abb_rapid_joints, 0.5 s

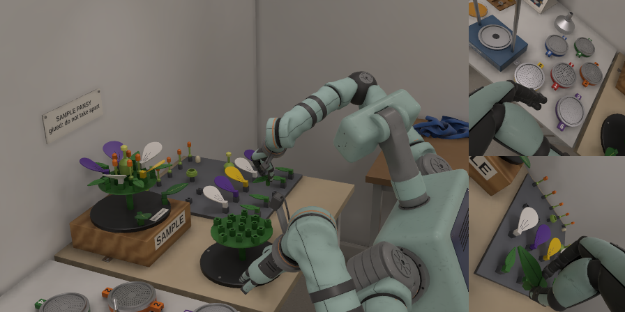R joints 147 61 -105 110 124 -116 127, 561 -174 934, -11 -30 -95, 93 -37 1, 3, tips 13 28 104, 14 49 106, 6 37 57. L joints 160 147 -78 134 -100 123 -108, 329 353 1038, 36 -80 -48, -52 -60 62, 81, tips 13 10 103, 18 -89 104, 3 -89 105. Torso joints 76. Base. Camera -78 1222 1680, 43 -81 -41, -89 -46 -3
T_ROB_R: MoveAbsJ [146.8,60.9,-105.2,110.4,124.2,-116.2,126.9], vmax, fine, tool0;
T_ROB_R: g_MoveTo 2.9;
T_ROB_R: Set_thumb [12.8,27.5,104.4];
T_ROB_R: Set_index [13.6,49.4,105.7];
T_ROB_R: Set_middle [5.6,36.6,57.4];
T_ROB_L: MoveAbsJ [160.1,146.9,-77.8,133.9,-99.7,123.4,-108.4], vmax, fine, tool0;
T_ROB_L: g_MoveTo 80.6;
T_ROB_L: Set_thumb [12.7,10.3,103.3];
T_ROB_L: Set_index [17.8,-89.0,104.3];
T_ROB_L: Set_middle [3.4,-89.5,105.3];
Set_torso [75.5];
Set_base [0.0,0.0,0.0];

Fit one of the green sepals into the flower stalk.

T_ROB_R: MoveAbsJ [139.0,57.4,-86.5,119.2,110.3,-101.8,99.5], vmax, fine, tool0;
T_ROB_R: g_MoveTo 0.0;
T_ROB_R: Set_thumb [12.9,32.3,103.2];
T_ROB_R: Set_index [14.2,44.3,104.0];
T_ROB_R: Set_middle [5.5,36.5,58.0];
T_ROB_L: MoveAbsJ [160.2,146.8,-77.7,133.9,-99.7,123.4,-108.3], vmax, fine, tool0;
